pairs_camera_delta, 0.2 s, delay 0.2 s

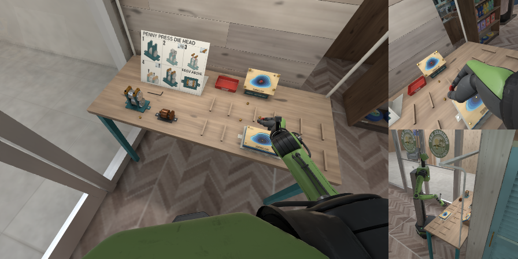R 299 -41 733, -44 -26 86, 89 -26 38, 1, tips 15 36 124, 16 58 125, 7 45 63, -10 43 56. Base. Head -8 58. Camera 782, 0 -53 -85

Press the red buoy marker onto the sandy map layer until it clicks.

position x=+33 y=+66 z=+38 rotation rx=-3.4 ry=+2.5 rz=-13.4 grip=-1 thumb thumb_x=+1 thumb_y=+11 thumb_z=-4 index index_x=+2 index_y=-10 index_z=-4 middle middle_x=+0 middle_y=+0 middle_z=+1 ring ring_x=+0 ring_y=+0 ring_z=+0 | base forward=+0 left=+0 turn_left=+0.0
